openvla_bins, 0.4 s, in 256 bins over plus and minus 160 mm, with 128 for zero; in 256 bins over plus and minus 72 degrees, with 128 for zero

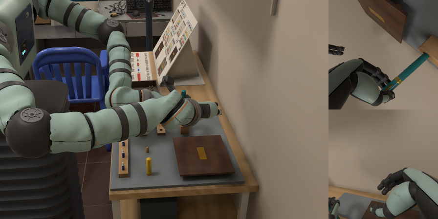R 98 5 988, -8 11 99, 100 -4 8, 30, tips 13 18 104, 20 61 106, 6 60 106. L 62 -35 1148, 66 -31 69, -75 -36 56, 8, tips 13 -26 105, 20 -46 105, 6 -46 105. Base. Camera 661, 0 -88 -48

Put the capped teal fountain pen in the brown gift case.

128 128 128 128 128 128 96 128 128 128 128 128 128 128 128 128 114 93 131 114 117 130 0 128 128 128 128 128 128 128 128 128 128 128 128
